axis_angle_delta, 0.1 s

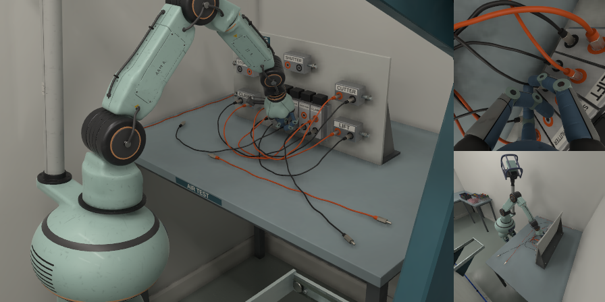R 590 23 65, 44 20 -88, 90 -7 43, 13, tips 0 28 101, 8 2 143, -7 2 142. Base. Camera -644 -1115 778, 59 68 -43, 74 -67 -4

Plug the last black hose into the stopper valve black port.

position: -0.1 0.0 0.1; gripper: 2.0; thumb: 0.0 0.0 0.0; index: 0.6 0.6 0.4; middle: -0.7 0.7 0.4
base: 0.0 0.0 0.0
